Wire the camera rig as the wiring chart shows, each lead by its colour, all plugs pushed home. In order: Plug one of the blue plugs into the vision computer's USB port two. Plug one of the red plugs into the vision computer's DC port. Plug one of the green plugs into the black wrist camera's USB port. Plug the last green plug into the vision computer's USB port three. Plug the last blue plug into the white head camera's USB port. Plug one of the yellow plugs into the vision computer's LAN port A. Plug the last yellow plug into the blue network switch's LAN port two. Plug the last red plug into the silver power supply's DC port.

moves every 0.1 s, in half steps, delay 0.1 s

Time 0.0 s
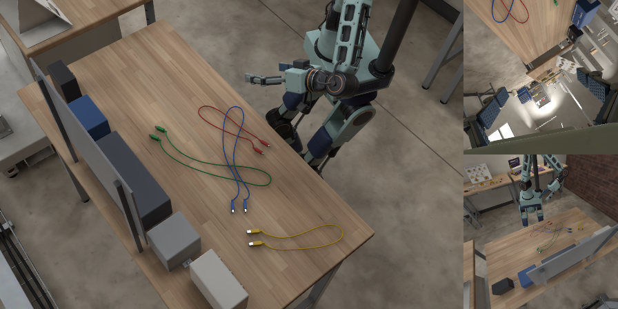C558 R532784500433547557427467441138e591699530

hold
B503499505
B510497518
B519495535
B527494550
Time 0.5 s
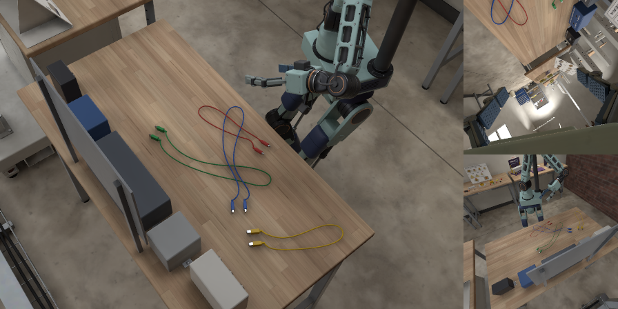C558 R531784496430547553430467437138e589699529

B532493560
B534493565
B534493564
B530493557
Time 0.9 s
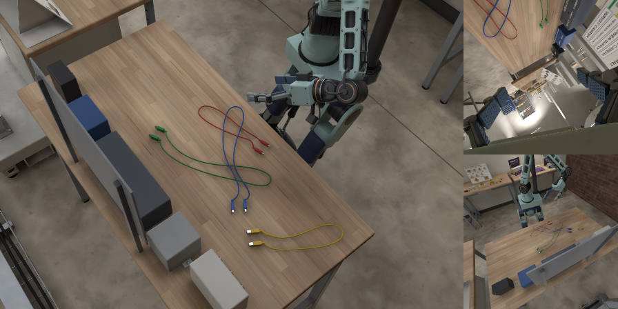C558 R531784481421547539443467425138e581699524

B524494545
B515496529
B506499512
hold
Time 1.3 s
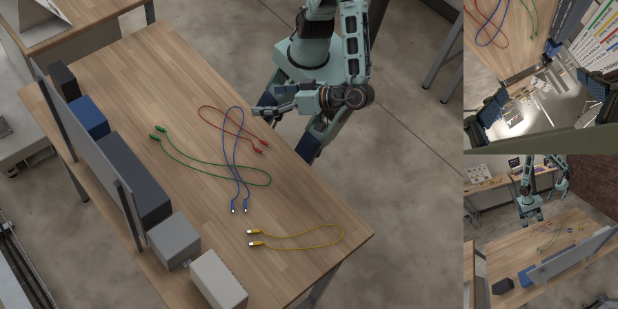C558 R531784473418547531451467420138e577699521

hold
hold
hold
hold
hold
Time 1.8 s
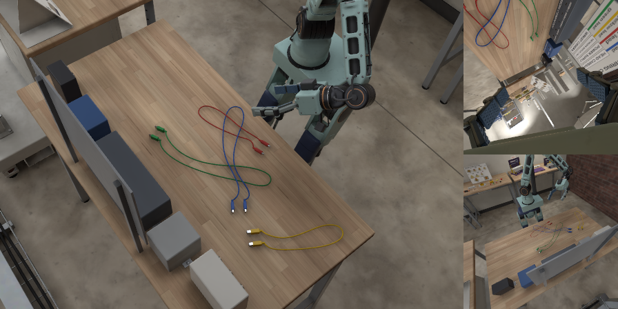C558 R532784473418547531450467420138e577699522

hold
Re489500498
hold
R497504492496500498460e486500498
R496510478486498495460
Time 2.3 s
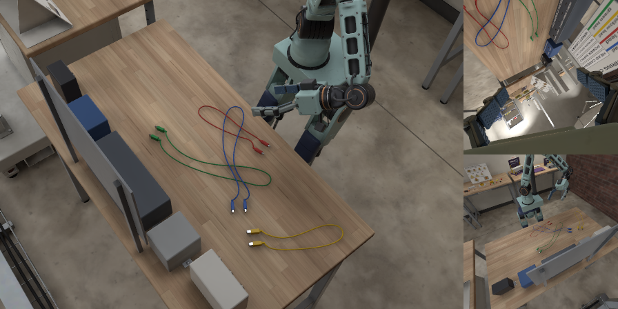C558 R532784472418548531450466420138e575699521

R493520466476498490460
R492534459464498484460
R491544457456498480460
R490546463452500475460
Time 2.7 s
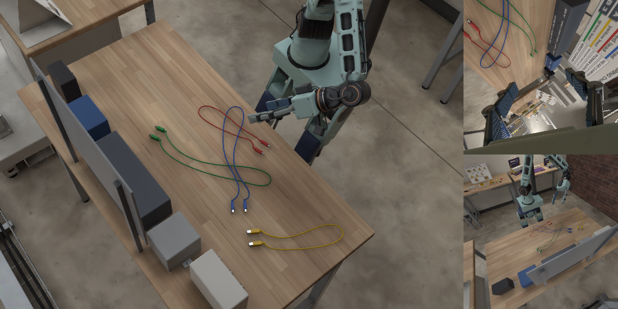C558 R530791464423562516447453430089e574698525

R491546467453500472460
R492544469453500469460
R492542469455502468466
R491542470455504466500
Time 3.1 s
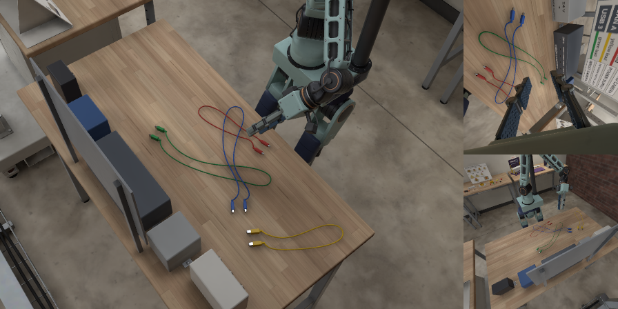C558 R528801457438579493434444449031e572696534

R491546470459504463500
R489546468460506462500
R490548465463508462500
R490550465466510463500
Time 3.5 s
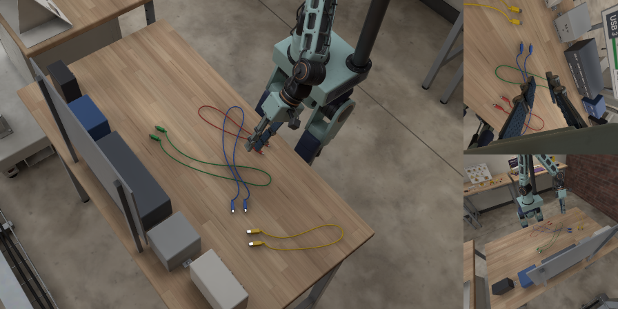C558 R526811450460587471418452469026e570695536

R489556464468512462500
R488560462472514461500
R485564459476516463500
R483570456477518465500
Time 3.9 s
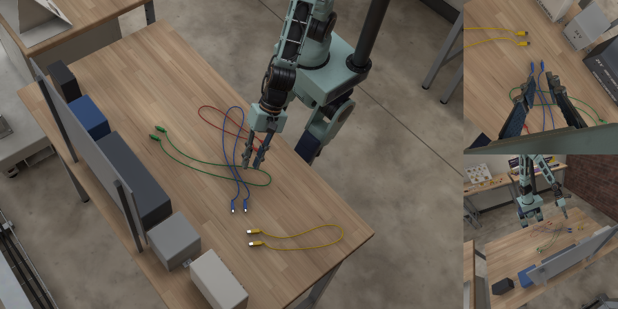C558 R523824441481588456404473487026e558699528

R487574458481516467500
R491578460484516467500
R494576465489514474500
R497570475492508481500
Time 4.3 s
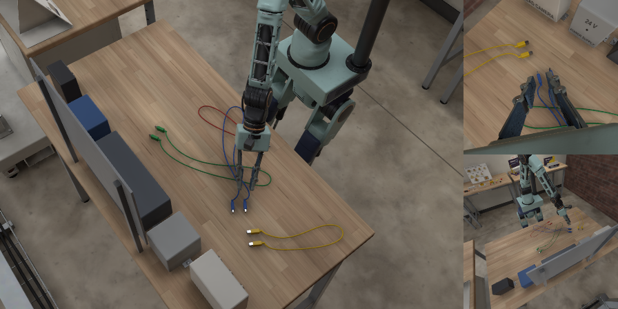C558 R521840432495585447400495502026e534710521

R501552487496504488500
R499524496
hold
hold
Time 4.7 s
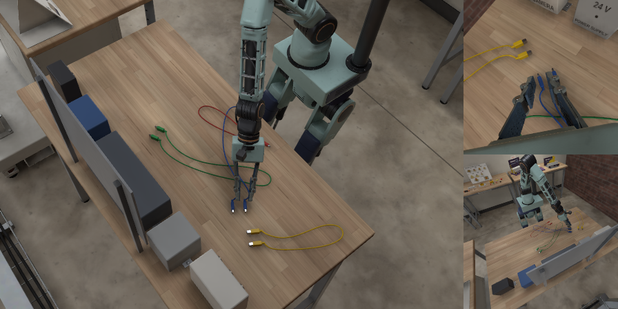C558 R521847430498584446400500504026e527716518

R501502502
R501508502500498500500
R506518501500494500500
R506528501502490499500
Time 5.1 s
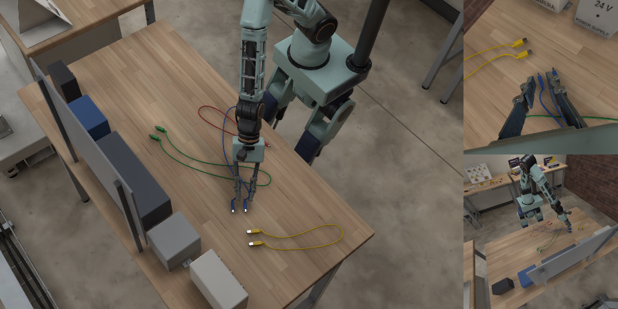C558 R521849431499584446400500502026e525717518

R503536500502488499500
R500534500499488498500
R503530500
R501522502500498500500
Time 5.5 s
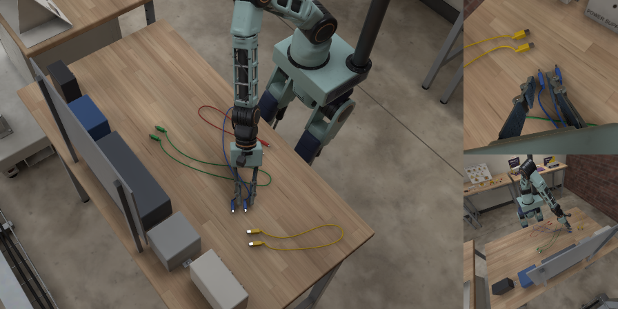C558 R522856431504584446400501494026e518724517

hold
hold
R498500501500500500474
R500500500
